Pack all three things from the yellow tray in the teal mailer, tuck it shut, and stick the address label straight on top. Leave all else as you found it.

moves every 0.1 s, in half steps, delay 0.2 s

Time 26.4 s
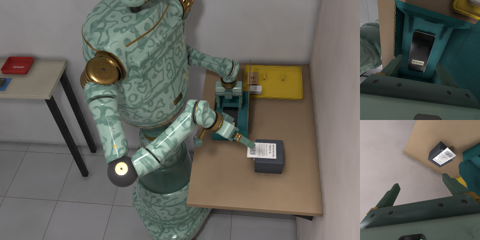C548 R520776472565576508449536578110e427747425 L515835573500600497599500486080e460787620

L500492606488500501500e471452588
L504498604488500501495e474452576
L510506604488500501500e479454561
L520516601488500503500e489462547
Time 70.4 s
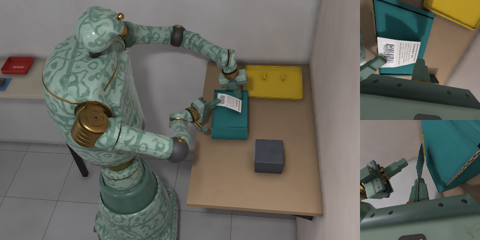C548 R506825567581512558485599502000e462785471 L526821567524597498596476488000e463774620

hold
hold
hold
R502508500
R502518500 L500500500
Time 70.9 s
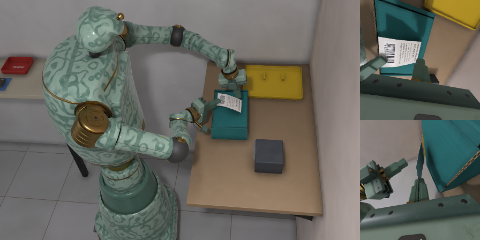C548 R506825567581512558485599502000e462785471 L526821566524597498596476488000e463774620

R502526500500498500500 L500508500
R500528500 L502520500
R498526500 L502538500
R494520500 L504550500500498500500
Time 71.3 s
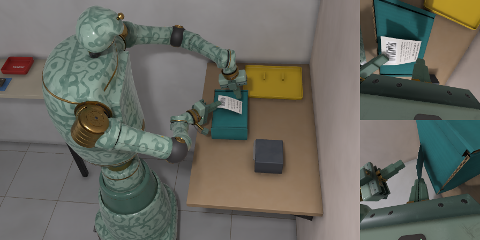C548 R506830567580512558485599502000e461787472 L526823566524597498596476488000e463775620

R496510500 L502554500
L502552500
L502542500
L500532500
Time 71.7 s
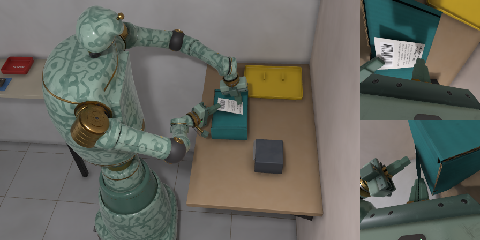C548 R506833567580512558485599502000e459788473 L527834566523597498597477489000e461779617

L500524500
R500500500500500500512 L498520500
R498500500 L500512500
hold
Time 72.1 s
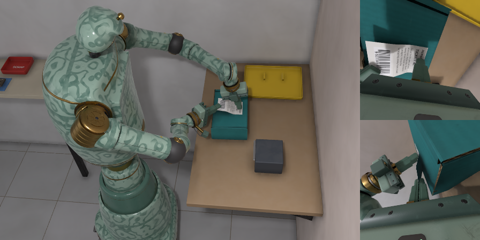C548 R506833567580512558485599501011e459788473 L527839566524597498596476489000e460781616

R500500500
R500498498
R492498492
R481496483
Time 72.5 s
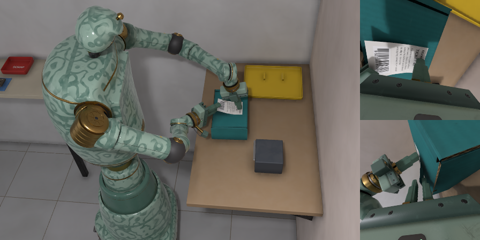C548 R505833567580512558485599501012e459788473 L527839566524597498596476489000e460781616

R464494470e502504466
R453488457500500500523e501504450 L500508500
R456478436e502498430 L498498500500500502500
R463470420502500500538e503492416 L490486501500500504515
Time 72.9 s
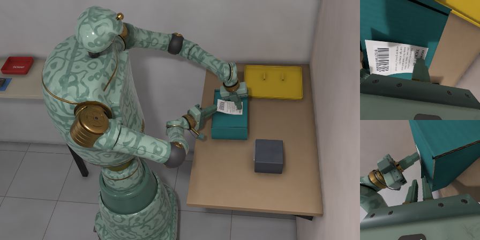C548 R498831561580512558484599501016e459789466 L527839566524597498596476489000e461781616

R469466414e501486412 L470476502501500514500
R471468419502500500506e497484420 L448472505501500522530
R479474441e497486442 L434482508503500526500
R488484465 L434498508503500526500
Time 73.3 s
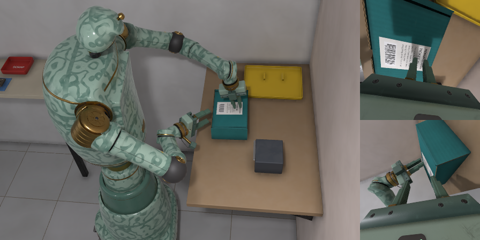C548 R491825544580512558484599502060e460786448 L521836567515599498598485489035e461779618

R495492484 L452514507503500520500
L474526505
L490530501500500504500
L496524500
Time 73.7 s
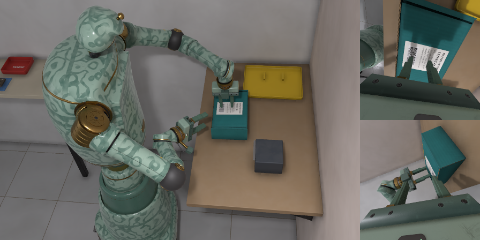C548 R490823539580512559484599502060e459785443 L511838568502600500599498489035e460779620

L498514500
hold
hold
L498500500
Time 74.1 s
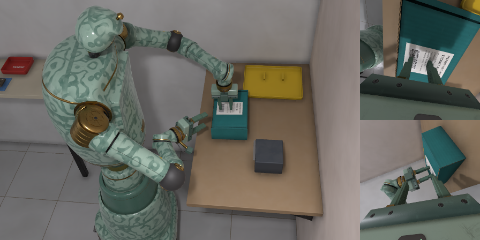C548 R490823539580512559484599502060e459785443 L511840568503600500599497489035e459780619

L498488502500500502503
L496462506
L493440512500500500510
L480434533
L471438556500500502509
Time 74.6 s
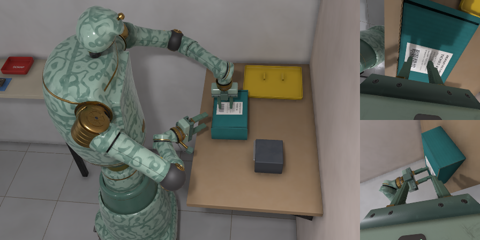C548 R490823539580512559484599502060e459785443 L511835569502600500599498489048e460777622

L469446562
L471456556
L478470539
R500500498 L485480523
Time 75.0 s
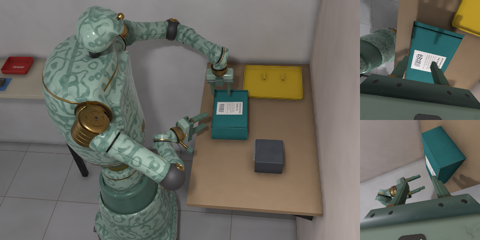C548 R490823540580512559484599502060e459785443 L505823580502600500599498489057e455770634

L493490510
L498496504500500500503
hold
hold
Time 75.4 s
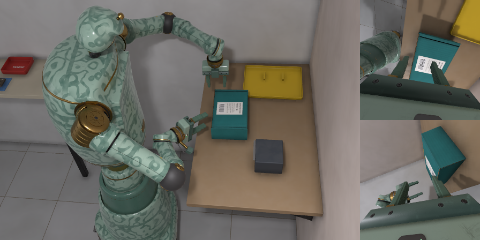C548 R490823539580512559484599502060e459785443 L503820584501600500599499489057e453768637

hold
hold
hold
hold
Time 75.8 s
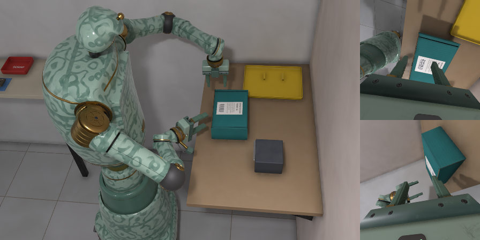C548 R490823539580512558484599502060e459785443 L503820584501600500599499489060e453768637

hold
hold
hold
hold
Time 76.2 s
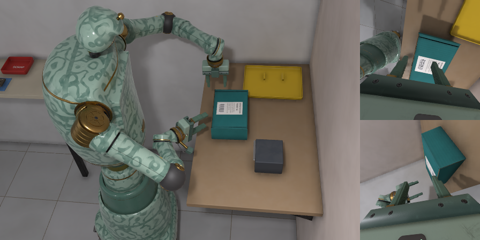C548 R490823539580512558484599502060e459785443 L503820584501600500599499489060e453768637

done
